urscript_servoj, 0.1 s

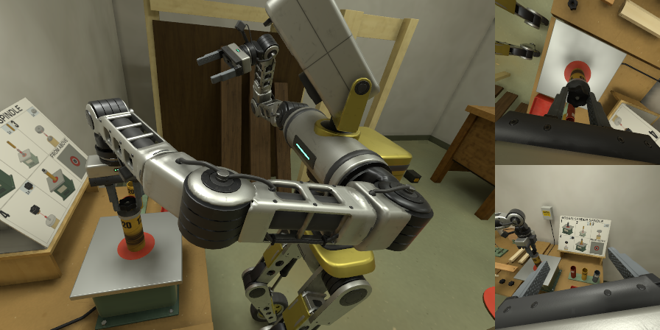R joints 5 74 67 140 -84 90 18, 312 -324 545, 92 20 -34, 28 -93 23, 110. L joints 99 4 -89 61 -83 95 158, 515 -9 305, 0 0 -100, 98 19 0, 36. Torso joints 424. Base. Camera 375 458 695, -23 -82 -52, -97 21 10
servoj([0.0898, 1.2975, 1.1703, 2.4402, -1.4615, 1.5655, 0.3081]) # right
rq_move(0) # right
servoj([1.7265, 0.0668, -1.5613, 1.0612, -1.4419, 1.6634, 2.7616]) # left
rq_move(172) # left
set_torso([0.424])
set_base([0.000, 0.000, 0.0000])

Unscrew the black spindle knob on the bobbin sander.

rq_move(137) # left
